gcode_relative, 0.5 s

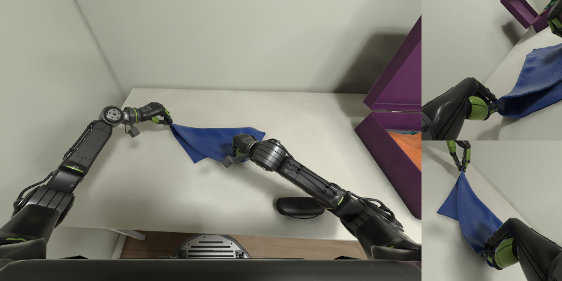R 438 -100 63, 13 4 -99, 96 24 13, 0, tips 16 31 124, 22 46 124, 5 45 125, -12 47 122, -28 49 109. L 596 192 81, 28 -34 -90, -60 67 -44, 0, tips 16 -42 125, 22 -57 127, 4 -43 123, -12 -47 122, -28 -49 109. Base. Head 0 52. Camera 97 1 585, 62 0 -79, 0 -100 0

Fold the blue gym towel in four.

T1 G91 G1 X10.2 Y-18.6 Z58.6 A4.3 B-2.9 C7.5 S0.0
T2 G91 G1 X-18.6 Y-4.0 Z55.8 A0.8 B0.7 C6.3 S0.0
